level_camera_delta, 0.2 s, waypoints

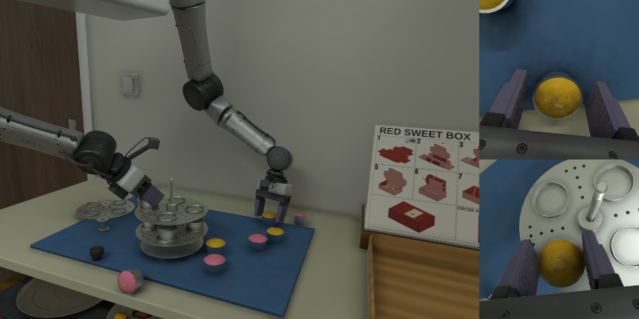R -211 281 778, 55 71 45, 63 0 -77, 48. L 104 387 933, -16 96 -21, -81 0 59, 64. Base. Camera 426, 1 23 97, 100 -4 0

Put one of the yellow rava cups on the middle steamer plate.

R500500500500500500510 L500500500500500500482 B500500500
